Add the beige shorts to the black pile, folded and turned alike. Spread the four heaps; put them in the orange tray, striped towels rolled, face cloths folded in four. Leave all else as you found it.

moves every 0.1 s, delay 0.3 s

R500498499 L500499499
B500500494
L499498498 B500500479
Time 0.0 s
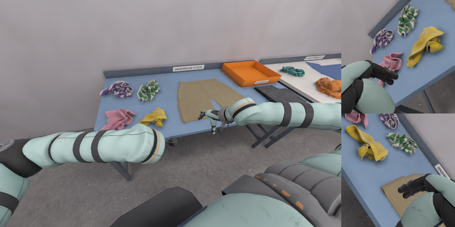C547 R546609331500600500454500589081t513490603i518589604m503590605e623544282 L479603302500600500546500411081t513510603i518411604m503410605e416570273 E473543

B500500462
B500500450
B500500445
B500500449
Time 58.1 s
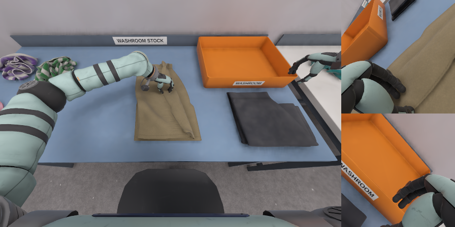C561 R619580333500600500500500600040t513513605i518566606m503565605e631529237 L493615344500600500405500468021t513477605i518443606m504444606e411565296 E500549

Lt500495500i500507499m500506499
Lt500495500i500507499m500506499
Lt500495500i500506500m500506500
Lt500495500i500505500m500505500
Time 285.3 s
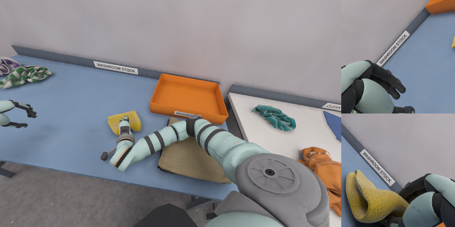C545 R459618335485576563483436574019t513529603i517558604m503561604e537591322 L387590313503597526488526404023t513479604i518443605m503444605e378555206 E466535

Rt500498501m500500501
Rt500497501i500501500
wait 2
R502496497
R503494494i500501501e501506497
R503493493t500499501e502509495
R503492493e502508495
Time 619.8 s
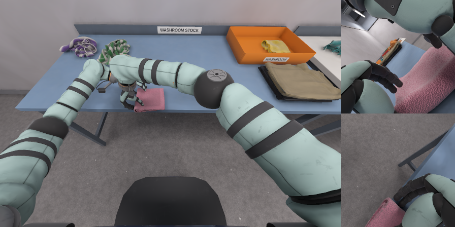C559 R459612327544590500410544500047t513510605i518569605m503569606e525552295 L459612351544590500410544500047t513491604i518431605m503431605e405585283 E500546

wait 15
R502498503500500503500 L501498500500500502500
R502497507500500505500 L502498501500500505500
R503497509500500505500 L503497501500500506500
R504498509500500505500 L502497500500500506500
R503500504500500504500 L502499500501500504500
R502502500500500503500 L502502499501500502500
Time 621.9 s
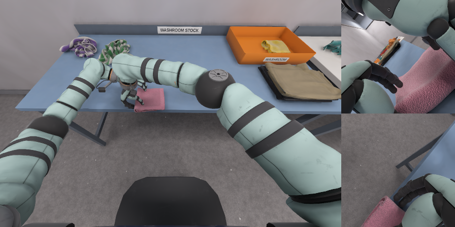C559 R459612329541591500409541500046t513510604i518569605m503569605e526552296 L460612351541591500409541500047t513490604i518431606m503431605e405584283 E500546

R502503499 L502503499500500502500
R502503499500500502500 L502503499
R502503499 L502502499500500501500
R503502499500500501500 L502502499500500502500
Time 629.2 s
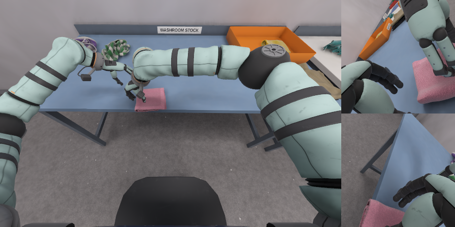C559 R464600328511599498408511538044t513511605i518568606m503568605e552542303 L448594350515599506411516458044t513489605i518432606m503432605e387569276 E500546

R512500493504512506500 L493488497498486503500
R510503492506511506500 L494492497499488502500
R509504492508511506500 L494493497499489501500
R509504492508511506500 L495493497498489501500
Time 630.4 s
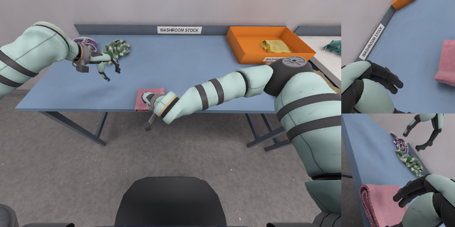C559 R477603321487596525443472577044t513511605i518568606m504568605e568550303 L437584348503600504449504414044t513489605i518432606m503432605e379554270 E500546

R508506492508511506500 L495493497498489501500
R507504493508510505500 L496494497499490501500
R505502495505506503500 L498495498500494501500
hold
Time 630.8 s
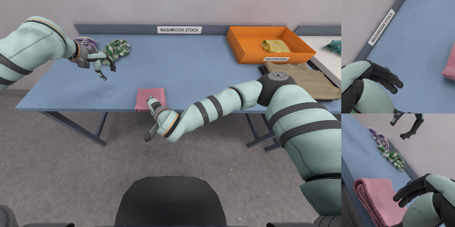C559 R481606318483591539460458581044t513511605i518568606m504568605e568560302 L434581347501600501465502406044t513489605i518432606m503432605e378550269 E500546

hold
hold
hold
R500505502507501502500
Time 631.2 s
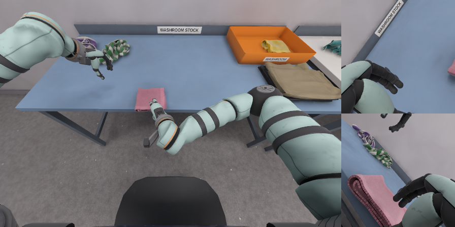C559 R482607316483586547470450581044t513511605i518568606m504568605e567568300 L432580347500600500474500403044t513489605i518432606m503432605e378549269 E500546

R499511505513502505500
R498513506515502505500e493516495
R498513506516501505500e492514495
R498513506516501506500e492516494
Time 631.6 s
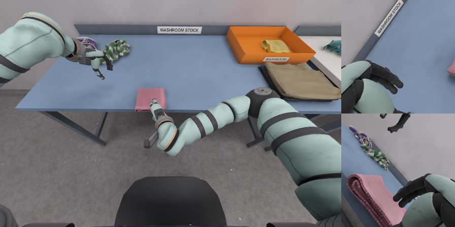C559 R482609318482583553472444578044t513511605i518568606m504568605e566570299 L433580347500600500474500403044t513489605i518432606m503432605e378549269 E500546

R499512505515501505500e492516494
R499507502509501503500
hold
hold
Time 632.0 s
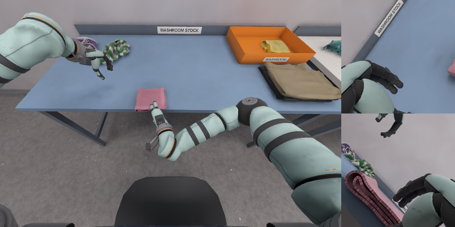C559 R481615321477566572480425563044t513511605i518568606m504568605e563578297 L433580347500600500474500403044t513489605i518432606m503432605e378549269 E500546

hold
R499498505
R496498511
R495499513
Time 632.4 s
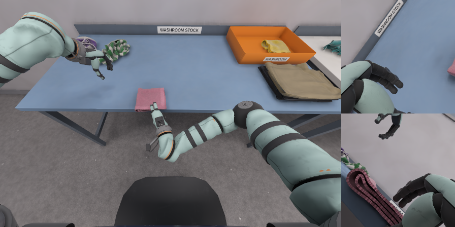C559 R480616322476562575481421559044t513511605i518568606m504568605e562581296 L433580347500600500474500403044t513489605i518432606m503432605e378549269 E500546

R496499512
R498500506
R500502501
R501503499e497498501
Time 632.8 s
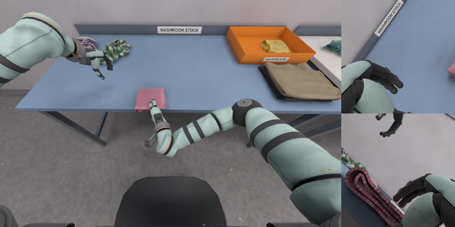C559 R478617327476562575481421559044t513511605i518568606m504568605e560579296 L433580347500600500474500403044t513489605i518432606m503432605e378549269 E500546

R501502498
R501500496
R501499493
R501499491
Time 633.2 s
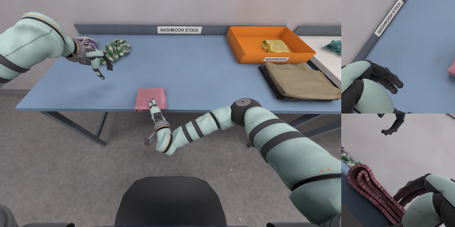C559 R478618328476562575481421559044t513511605i518568606m504568605e559578297 L433580347500600500474500403044t513489605i518432606m503432605e378549269 E500546

R501499491
R500498492
R500498492
R501495495
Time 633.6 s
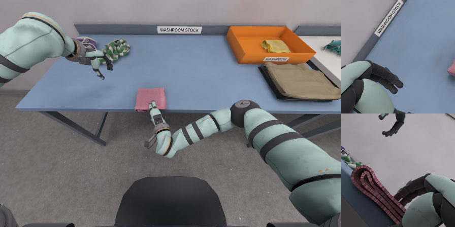C559 R478618325476562575481422559044t513511605i518568606m504568605e559580296 L433580347500600500474500403044t513489605i518432606m503432605e378549269 E500546

R501493498501500500500
R501494499
hold
hold
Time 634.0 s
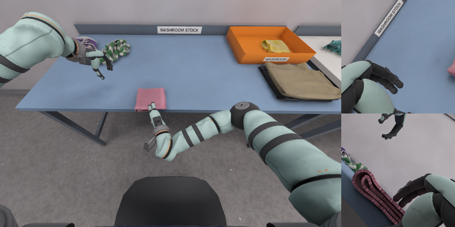C559 R478617323476562575481421559044t513511605i518568606m504568605e560581295 L433580347500600500474500403044t513489605i518432606m503432605e378549269 E500546

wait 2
R500499504
R498500509e495491504
R497500511
R498500510
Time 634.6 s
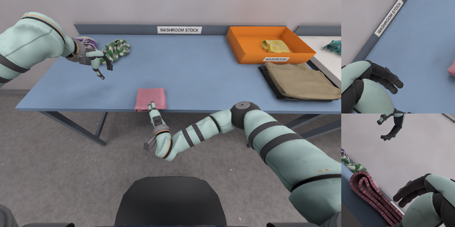C559 R478617323476561575481421558044t513511605i518568606m504568605e560581295 L433580347500600500474500403044t513489605i518432606m503432605e378549269 E500546

R500501506
R501502501 L501498499
R501502499
R500502499
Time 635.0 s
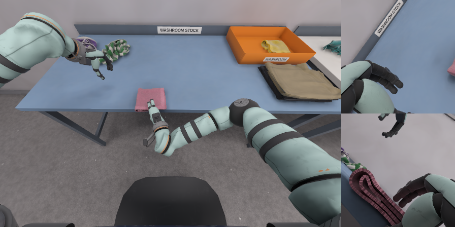C559 R477617328476561575481421558044t513511605i518568606m504568605e558579297 L433580347500600500474500403044t513489605i518432606m503432605e378549269 E500546

R500502499
R501502498
R501501496
R501500494
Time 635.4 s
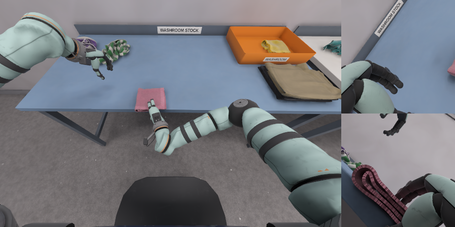C559 R476619328476561575481421558044t513511605i518568606m504568605e557579296 L432580347500600500474500403044t513489605i518432606m503432605e378549269 E500546

R501499492
R501498491
R500498492
R500499493i500498499
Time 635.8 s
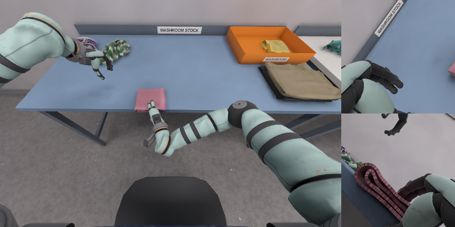C559 R476620327476561575481421558045t513511605i518568606m503568605e557581296 L432580347500600500474500403044t513489605i518432606m503432605e378549269 E500546

R501497495
R501495498m500499499e499495503
R501494499
R501494499i500500501
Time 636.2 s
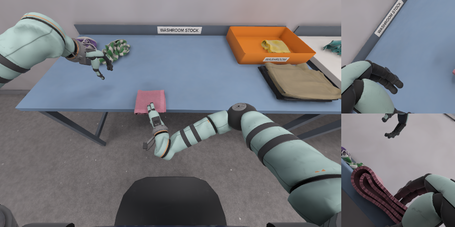C559 R476620324476561575481421558045t513511605i518568605m503568605e558583295 L432580347500600500474500403044t513489605i518432606m503432605e378549269 E500546

Ri500501501
Rm500500501
R501498499
hold
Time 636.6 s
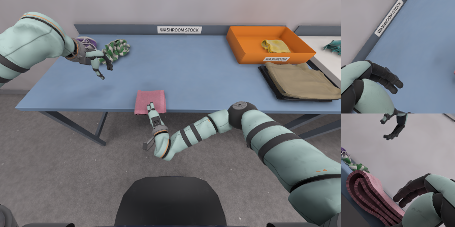C559 R476618323476561575481421558044t513511605i518567605m504567605e558581295 L432580347500600500474500403044t513489605i518432606m503432605e378549269 E500546

Rt500497500i500503500m500503500
Rt500495500i500505500m500506500
Rm500505500
hold
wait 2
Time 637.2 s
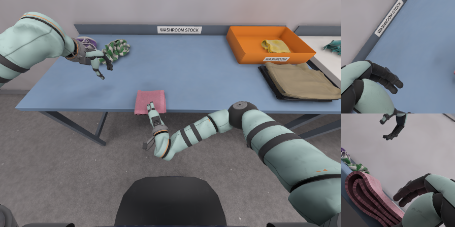C559 R476618324476561575481421558048t513509605i518570606m503570605e558581295 L432580347500600500474500403044t513489605i518432606m503432605e378549269 E500546

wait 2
R502499499
R503500498
R504501497
R504501498
R502500502
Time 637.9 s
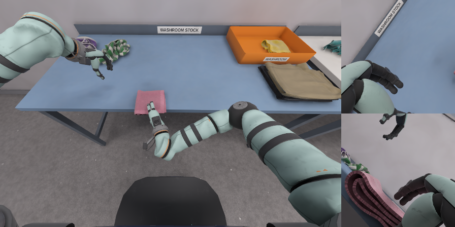C559 R477618323476561575481421558054t513506605i518572606m503573605e558581295 L432580347500600500474500403044t513489605i518432606m503432605e378549269 E500546

R500498506
R500497507
R501498507
R501498508
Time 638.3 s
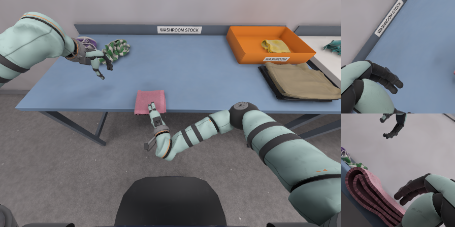C559 R477619324476561575481421558054t513506605i518572606m503573605e559581295 L432580347500600500474500403044t513489605i518432606m503432605e378549269 E500546

R500497507
R500494504
R500491501e499492503
R501491500
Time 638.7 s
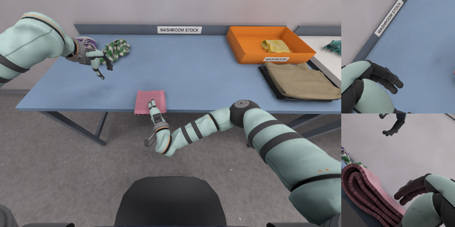C559 R477619328476561575481421558054t513506605i518572606m503573605e559580296 L432580347500600500474500403044t513489605i518432606m503432605e378549269 E500546

R501491499
R500491499
R500491500
hold
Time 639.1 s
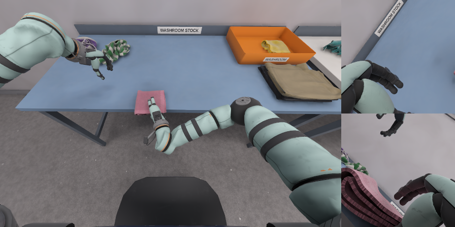C559 R477616329476561575481421558054t513506605i518572606m503573605e559577297 L432580347500600500474500403044t513489605i518432606m503432605e378549269 E500546

R501497499
hold
hold
Rt500501500i500499500m500497500
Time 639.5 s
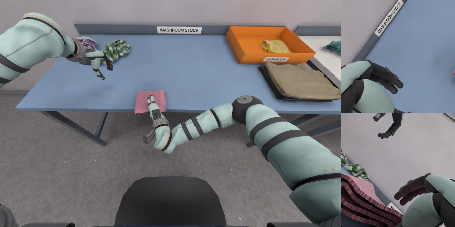C559 R477613329476561575481421558054t513506605i518572606m503573605e559576298 L432580347500600500474500403044t513489605i518432606m503432605e378549269 E500546

Rt500503500i500497500m500495500
hold
Ri500496500m500495500
Rt500503500i500496500m500495500
Ri500496500m500495500
Ri500495500m500494500
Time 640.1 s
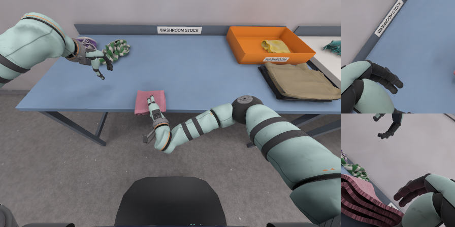C559 R477613329476561575481421558049t513508605i518570606m503568606e559576298 L432580347500600500474500403044t513489605i518432606m503432605e378549269 E500546

Rt500503500i500495500m500495500
Rt500504500i500494500m500494500
Rt500504500i500494500m500494500
Rt500505500i500494500m500494500
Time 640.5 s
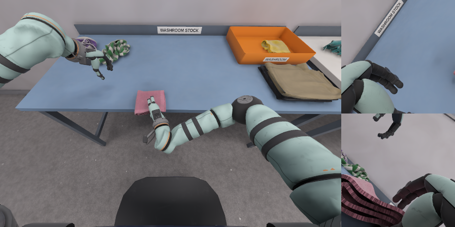C559 R477613329476561575481421558042t513510605i517566606m504563606e559576298 L432580347500600500474500403044t513489605i518432606m503432605e378549269 E500546

Rt500506500i500494500m500494500
Rt500506500i500493500m500494500
Rt500506500i500493500m500494500
Rt500507500i500493500m500494500
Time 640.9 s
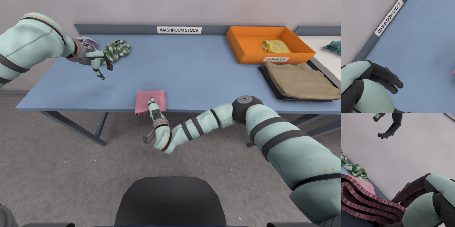C559 R477613329476561575481421558029t513515605i517558606m504555606e559576298 L432580347500600500474500403044t513489605i518432606m503432605e378549269 E500546

Rt500507499i500493499m500494499
Rt500507499i500493499m500494499
Rt500507499i500493499m500494499
Ri500494500m500494500
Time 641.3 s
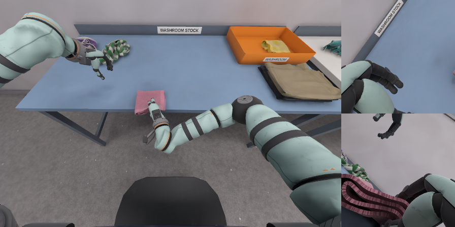C559 R477613329476561575481421558015t513522605i517550606m504548606e559576298 L432580347500600500474500403044t513489605i518432606m503432605e378549269 E500546

Rt500502499i500494499m500494499
Rt500502499i500493498m500493499
Rt501511497i499493497m500496497
Rt503528491i498485493m501492495
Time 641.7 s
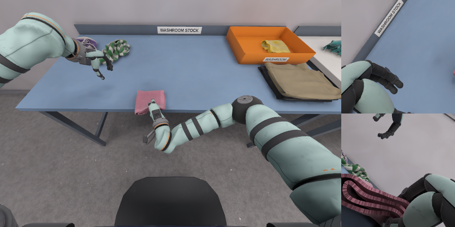C559 R477613329476561575481421558010t513523605i518546606m503544607e559576298 L432580347500600500474500403044t513489605i518432606m503432605e378549269 E500546

Rt505540482i497477488m501488492
Rt506542478i497474485m501486491
Ri496475485
Ri496475485m500485491
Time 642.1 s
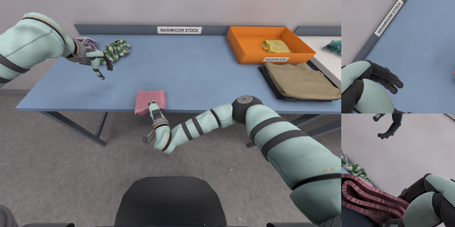C559 R477613329476561575481421558007t513524605i519543605m504543606e559576298 L432580347500600500474500403044t513489605i518432606m503432605e378549269 E500546

Rt506541477i497474484
Rm501484491
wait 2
Rt506542477i497473484
hold
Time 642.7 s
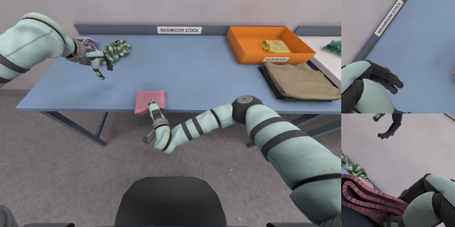C559 R477613329476561575481421558005t513525605i518542605m503542606e559576298 L432580347500600500474500403044t513489605i518432606m503432605e378549269 E500546

hold
Ri496473483m502484490
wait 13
R500498500
hold
hold
R501499499
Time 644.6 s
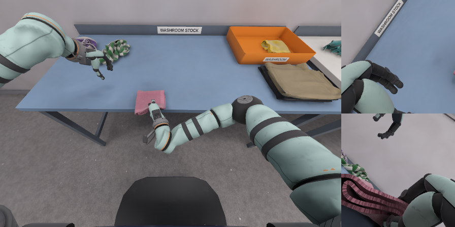C559 R477613329476561575481421558005t513525605i518542605m504542606e559576298 L432580347500600500474500403044t513489605i518432606m503432605e378549269 E500546

hold
R501498500
R501493501498500500500
R501488502496500499500
R501486503495500498500e501483506
R500485503495500498500
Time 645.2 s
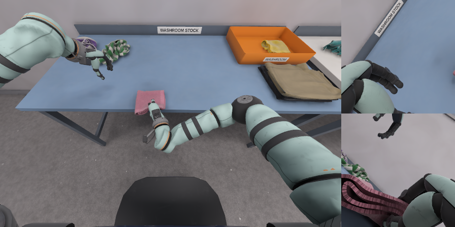C559 R477613329476562575481421559005t513525605i518542605m504542606e559576298 L432580347500600500474500403044t513489605i518432606m503432605e378549269 E500546

R500486503495500499500
R501485504494500499500
R502479506491500497500
R503474508488500496500e506467507
